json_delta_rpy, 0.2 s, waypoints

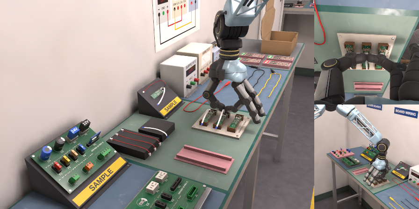R 770 -225 41, -1 8 -100, -100 -2 1, 0, tips 0 -12 158, 30 110 168, 0 9 160, -30 110 168. Camera 477 637 507, 49 -75 -44, -85 -52 -5

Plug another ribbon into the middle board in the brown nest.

{"arm": {"position": {"x": -0.4, "y": 0.6, "z": -6.2}, "rotation": {"roll": -0.1, "pitch": 0.2, "yaw": 0.2}, "thumb": {"thumb_x": 0.0, "thumb_y": 2.6, "thumb_z": -1.6}, "index": {"index_x": 0.0, "index_y": -0.2, "index_z": 0.1}, "middle": {"middle_x": 0.0, "middle_y": -3.4, "middle_z": -1.7}, "ring": {"ring_x": 0.0, "ring_y": -0.1, "ring_z": 0.1}}}
